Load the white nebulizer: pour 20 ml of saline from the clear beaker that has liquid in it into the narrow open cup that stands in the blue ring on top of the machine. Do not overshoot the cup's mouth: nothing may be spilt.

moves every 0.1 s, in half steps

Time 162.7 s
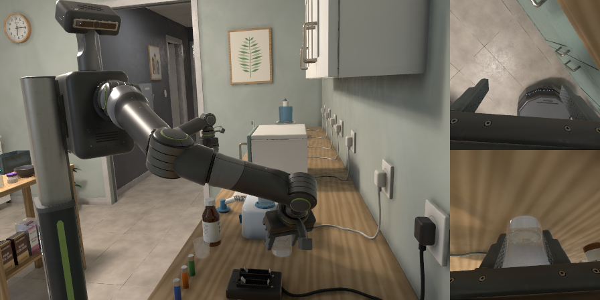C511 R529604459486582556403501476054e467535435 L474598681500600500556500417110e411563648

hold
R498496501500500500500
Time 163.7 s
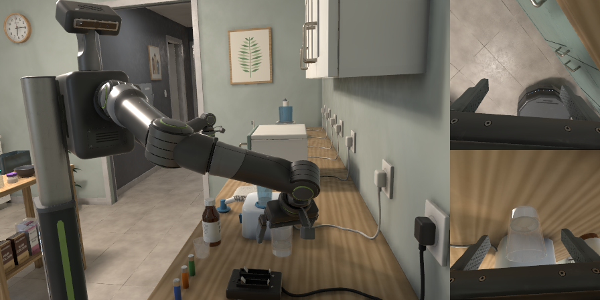C511 R530597456486582556403500476109e467527432 L474598681500600500556500417110e411563648

R504406470
R504410470
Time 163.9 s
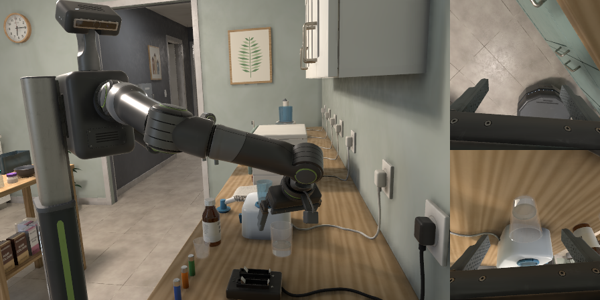C511 R531584452486582556403500476110e468519431 L474598681500600500556500417110e411563648

R503424476
R500444484
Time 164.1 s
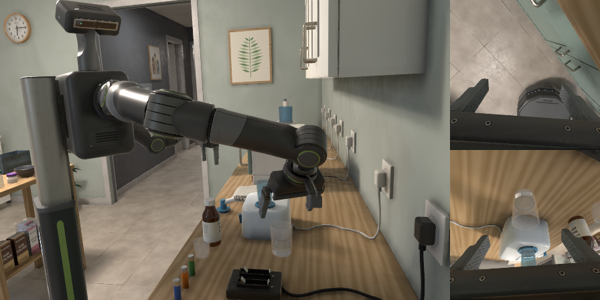C511 R532578450486582556403500476110e469512431 L474598681500600500556500417110e411563648

R500466491
R496484497
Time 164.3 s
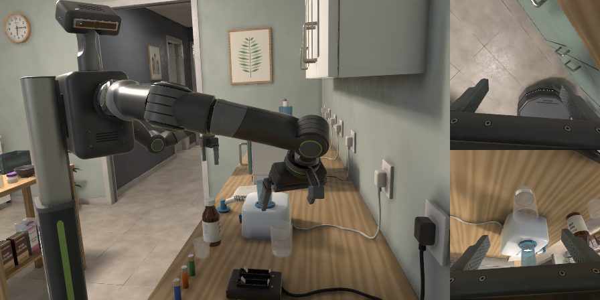C511 R533572448486582556403500476110e470510431 L474598681500600500556500417110e411563648

hold
R494496501
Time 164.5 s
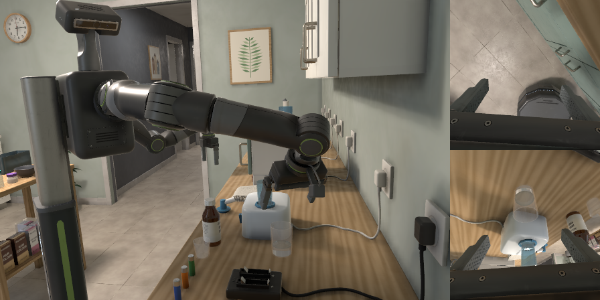C511 R533572448486582556403500476110e470510431 L474598681500600500556500417110e411563648

hold
hold
